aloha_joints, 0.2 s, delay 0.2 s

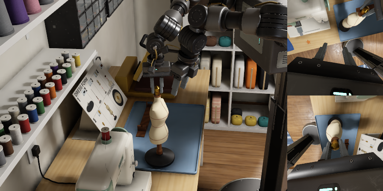R joints 108 -22 -123 50 -69 38 -93, 578 79 368, 0 0 -100, 98 -22 0, 24. L joints 127 42 -119 107 -65 21 -74, 543 278 473, 17 -19 -97, -76 -65 0, 50. Torso joints 892. Base. Camera 904 1485 1167, -16 -85 -50, -98 21 -5
[2.220, 0.740, -2.071, 1.866, -1.128, 0.371, -1.283, 0.46, 1.884, -0.384, -2.149, 0.872, -1.202, 0.663, -1.628, 0.22, 0.892, 0.000, 0.000, 0.000]

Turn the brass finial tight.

[2.220, 0.739, -2.071, 1.866, -1.127, 0.370, -1.283, 0.46, 1.861, -0.379, -2.099, 0.840, -1.259, 0.624, -0.682, 0.00, 0.892, 0.000, 0.000, 0.000]
